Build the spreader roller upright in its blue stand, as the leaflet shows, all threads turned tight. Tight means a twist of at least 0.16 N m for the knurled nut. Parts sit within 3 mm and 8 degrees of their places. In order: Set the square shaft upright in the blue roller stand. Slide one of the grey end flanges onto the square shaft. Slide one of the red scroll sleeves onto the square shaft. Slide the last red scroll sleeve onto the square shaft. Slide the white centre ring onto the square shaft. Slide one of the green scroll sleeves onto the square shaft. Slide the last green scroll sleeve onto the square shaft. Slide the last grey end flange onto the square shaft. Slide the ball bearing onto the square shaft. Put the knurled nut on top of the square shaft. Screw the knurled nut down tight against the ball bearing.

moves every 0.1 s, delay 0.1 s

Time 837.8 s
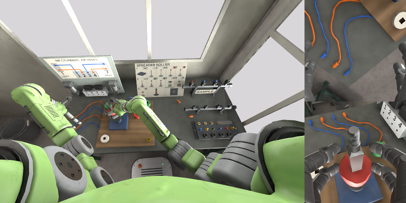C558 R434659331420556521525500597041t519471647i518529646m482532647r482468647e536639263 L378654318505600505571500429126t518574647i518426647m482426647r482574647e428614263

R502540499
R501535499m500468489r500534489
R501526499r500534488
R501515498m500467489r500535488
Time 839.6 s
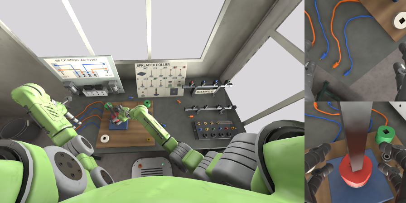C558 R435676331420556521525500597072t519456647i518544646m482544647r482456646e537641261 L378654318505600505571500429126t518574647i518426647m482426647r482574647e428614263

Rm500499500
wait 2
R504498498t500496500i500504500m500504500r500497500
R509497497t500492500i500508500m500508500r500492500
R516496496
R522496495
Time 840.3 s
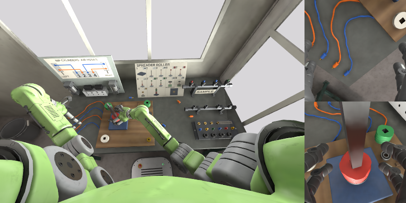C558 R438675331420556521525500597084t519449647i518550647m482550647r482450647e540641259 L378654318505600505571500429126t518574647i518426647m482426647r482574647e429614263

R527497498
R533499503500499500500i500501500
R537501511500498500500
R539504519500498500500
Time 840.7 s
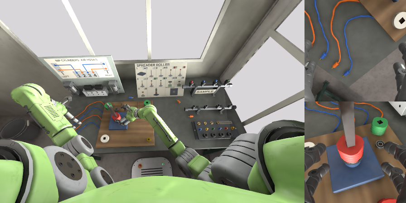C558 R449675331420556520524500597087t519448647i518552647m482552647r482448646e544642256 L378654318505600505571500429126t518574647i518426647m482426647r482574647e428614264

R539508523500498500500
R538511522500498500500
R531512518500498500500
R522514513500498500500
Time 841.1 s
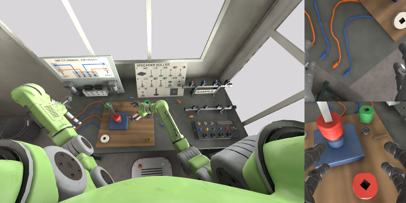C558 R466679341419556517521500598088t519448647i518552647m482552647r482448646e546642258 L378654318505600505571500429126t518574647i518426647m482426647r482574647e428614263

R512513507
R505510502
R502504500
R501501499
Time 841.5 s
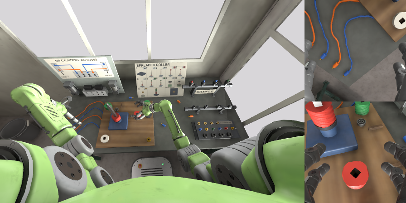C558 R470684344419556516519500598088t519448647i518552647m482552647r482448646e546642261 L378654318505600505571500429126t518574647i518426647m482426647r482574647e428614263

hold
hold
R501505499t500506500i500494500m500495500r500506500
R501511499t500512500i500489500m500489500r500512500
R501516499i500488500m500488500r500512500
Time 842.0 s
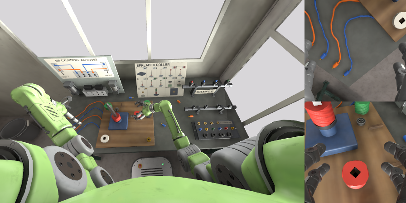C558 R470685344419556516520500598086t519449647i518551647m482551647r482449646e546642261 L378654318505600505571500429126t518574647i518426647m482426647r482574647e428614263

R501517499t500508500i500488500m500488500r500512500
R501514499i500488500m500488500r500512500
R501509499t500504500i500489500m500489500r500511500
Rt500508500i500495500m500495500r500505500
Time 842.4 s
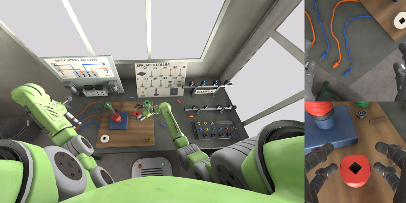C558 R470692344419556516520500598060t519461647i518536647m482537647r482463647e545643262 L378654318505600505571500429126t518574647i518426647m482426647r482574647e428614263

Rt500505500i500496500m500500499r500499500
Rt500505500m500500499
R501500499t500502499i500497499m500496499r500504499
Rt500510498i500486497m500483497r500517497
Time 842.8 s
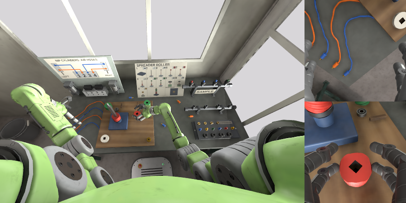C558 R470693344419556516520500598045t519468647i518529646m482535646r482465647e545643262 L378654318505600505571500429126t518574647i518426647m482426647r482574647e428614263

Rt500518494i500474491m500471492r500529491
Rt500523492i500467486m500462486r500538486
Rt500494502i500511503m500496500r500504500
R501495499r500504501
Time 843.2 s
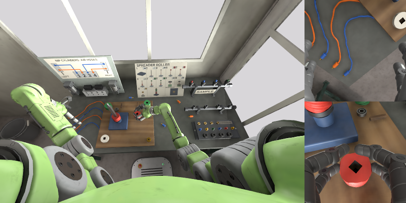C558 R470693344419556516520500598000t519488640i518503637m482532646r482468646e545643262 L378654318505600505571500429126t518574647i518426647m482426647r482574647e428614263

R500488499m500495500r500505500
R497477498500502500500m500493500r500507500
R493467497500504500500r500508499
R488458494500507500500m500492499r500509499e501501488
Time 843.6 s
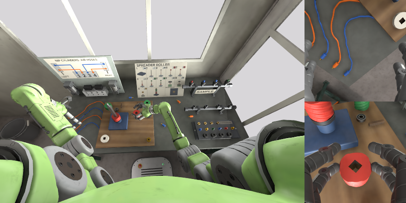C558 R469684343419556519523500597041t519471647i518528647m482533647r482466647e546642259 L378654318505600505571500429126t518574647i518426647m482426647r482574647e428614263

R483452492500509500500m500491499r500510499e501500488
R481449492501511501500m500490498r500511498e500498491
R480447493501511501500m500489498r500511498e498496495
R480448492500511501500m500488498r500512498e496496500
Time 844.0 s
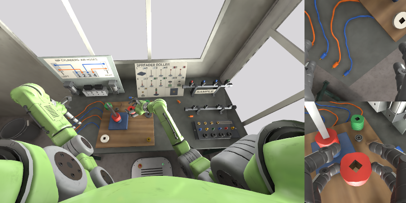C558 R460663341423556531538499593042t519471647i518529647m482533648r482467648e546641255 L378654318505600505571500429126t518574647i518426647m482426647r482574647e428614264

R481449492499511500500m500487498r500512497
R481448492500511500500m500486497r500513497
R480447491500511501500r500514497
R481448491500511501500m500485497r500514497
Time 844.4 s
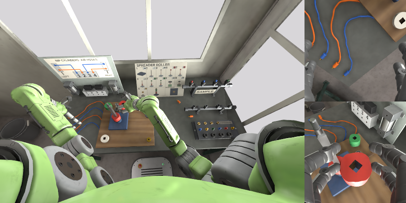C558 R452640338430556544553500585042t519471647i518529647m482533647r482467647e541638257 L378654318505600505571500429126t518574647i518426647m482426647r482574647e428614263

R482450492500511500500m500484496r500515496
R481457492500511500500m500483496
R480468492500510500500r500516496
R478482491500509501500m500482496r500517496
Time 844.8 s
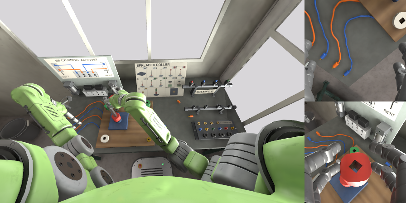C558 R444623335437556554565500576042t519471647i518529647m482533647r482467647e534634261 L378654318505600505571500429126t518574647i518426647m482426647r482574647e428614263

R478494491500507501500
R482500492500505500500m500481495r500518496
R488502494500503500500m500480495r500519496
R495501496r500519495
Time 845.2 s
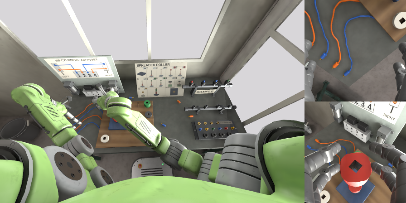C558 R435621332443556560572500569042t519471647i518529647m482533647r482467647e525631262 L378654318505600505571500429126t518574647i518426647m482426647r482574647e429614263

Rm500479494r500520495
Rr500521495
Rm500478494
Rm500478494r500522494
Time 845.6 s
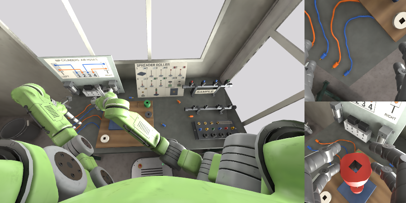C558 R435621332443556560572500569042t519471647i518529647m482532647r482467647e525631262 L378654318505600505571500429126t518574647i518426647m482426647r482574647e428614263

R501501499500501500500m500477493r500523494
R501504499500502500500
R502509498m500476493r500524494
R502514499m500475493r500525493
R502516499
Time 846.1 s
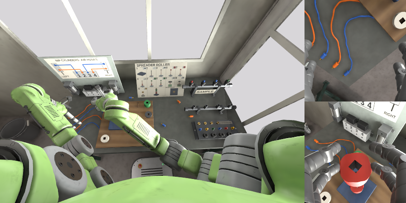C558 R435624332444556561573500568042t519471647i518529647m482532647r482467647e526632261 L378654318505600505571500429126t518574647i518426647m482426647r482574647e429614263

R502518499r500526493
R502522499m500474492
R501529499m500473492r500527492
R501535499r500528492
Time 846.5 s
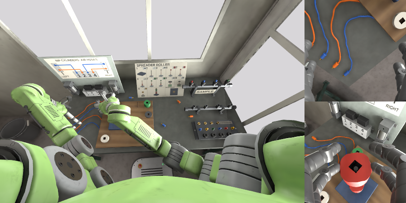C558 R435632332444556561573500568042t519471647i518529647m482532647r482467647e529634260 L378654318505600505571500429126t518574647i518426647m482426647r482574647e428614263

R501540498m500472492
R502542498m500472491r500529491
R502541499m500471491
R501539499r500530491
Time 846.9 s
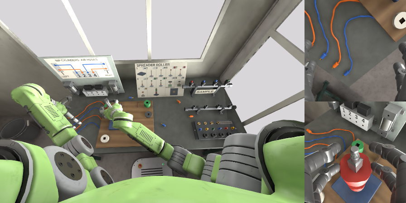C558 R435652332444556561573500568042t519471647i518529647m482532647r482467647e535639256 L378654318505600505571500429126t518574647i518426647m482426647r482574647e428614263

R501535499m500470491r500531491
R501526499m500470490r500531490
R501514499m500469490r500532490
R501505498
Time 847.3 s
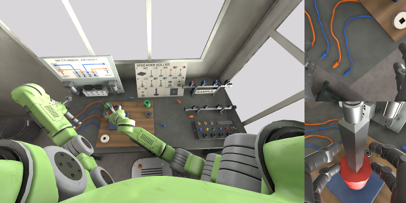C558 R435666332444556561573500568042t519471647i518529647m482532647r482468647e536640255 L378654318505600505571500429126t518574647i518426647m482426647r482574647e428614263

Rr500533489
R501500499m500468489
Rm500467489
Rr500534489
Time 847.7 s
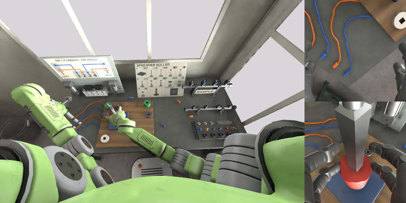C558 R435666332444556561573500568042t519471647i518529647m482532647r482468647e536640255 L378654318505600505571500429126t518574647i518426647m482426647r482574647e428614264

Rt500485500i500512500m500501500r500499500
Rm500514501r500486501
Ri500512500m500514501
Ri500508500m500514500r500486500
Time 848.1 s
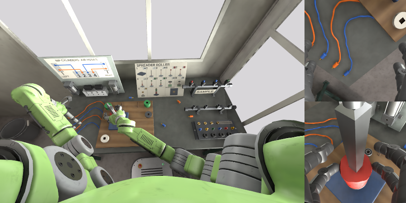C558 R435667332444556561573500568066t519457647i518539647m482542648r482459648e536640255 L378654318505600505571500429126t518574647i518426647m482426647r482574647e428614264

Rm500506499r500494499
Rm500500499r500500499
hold
Rm500497500
Rm500498500
Rr500501500
hold
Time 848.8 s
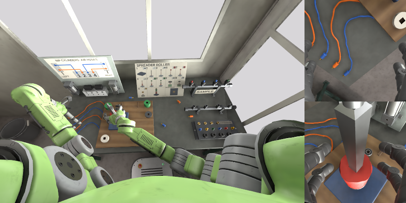C558 R435666332444556561573500568072t519456647i518544647m482544647r482455647e536640255 L378654318505600505571500429126t518574647i518426647m482426647r482574647e428614263

hold
R504498496t500496500i500504500m500504500r500497500
R508497492t500492500i500508500m500508500r500493500
R512496487
R516496482
R518500475500499500500
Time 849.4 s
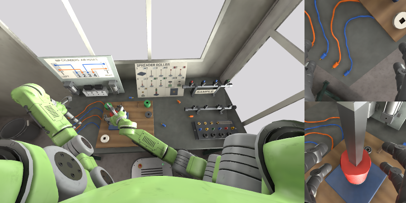C558 R438665328444556561573500568086t519449647i518551647m482551647r482449647e542641252 L378654318505600505571500429126t518574647i518426647m482426647r482574647e429614263

R518506469500498500500
R517513463500497500500
R516518459500495500500
R515521460500495501500
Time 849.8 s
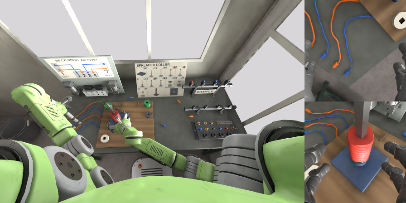C558 R445669314442556559571500571087t519448647i518552647m482552647r482449647e554642246 L378654318505600505571500429126t518574647i518426647m482426647r482574647e428614264

R513520464500495501500
R509515473500496500500
R506510483
R503505491500499500500
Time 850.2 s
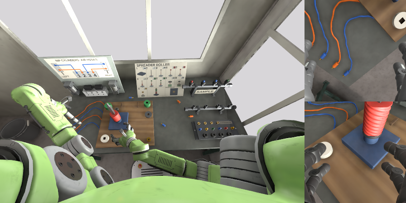C558 R450677300438556555566500575087t519448647i518552647m482552647r482448647e563641244 L378654318505600505571500429126t518574647i518426647m482426647r482574647e428614264

hold
hold
hold
B500504500
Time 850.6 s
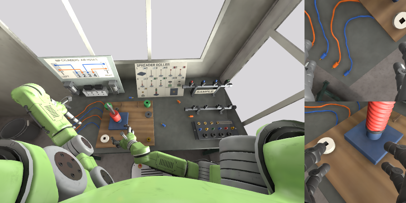C558 R450678299438556555566500575087t519448647i518552647m482552647r482448647e564641244 L378654318505600505571500429126t518574647i518426647m482426647r482574647e428614264

B500513500
B501526499
B501537499
B501545499
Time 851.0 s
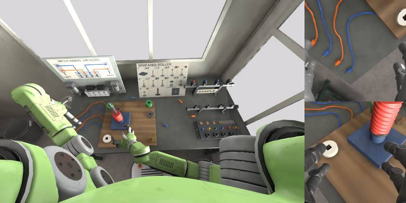C558 R449677299437556554566501575087t519448647i518552647m482552647r482448647e560641244 L377653318504600505571501429126t518574647i518426647m482426647r482574647e425614264

B501549499
B501548499
B501541499
B501531499
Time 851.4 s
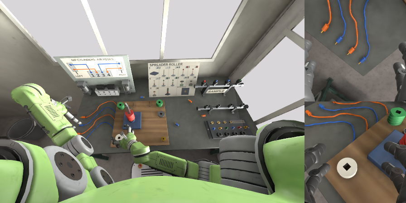C558 R451678299438556555566500575087t519448647i518552647m482552647r482448647e566641244 L379655318505600505571500429126t518574647i518426647m482426647r482574647e431614264

B501518499
hold
hold
hold
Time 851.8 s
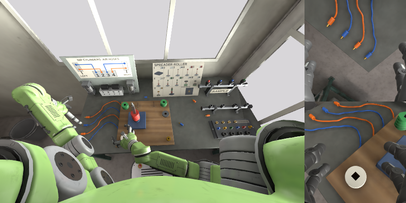C558 R451678299438556555566500575087t519448647i518552647m482552647r482448647e565641243 L379654318505600505571500429126t518574647i518426647m482426647r482574647e430614264

hold
hold
hold
hold
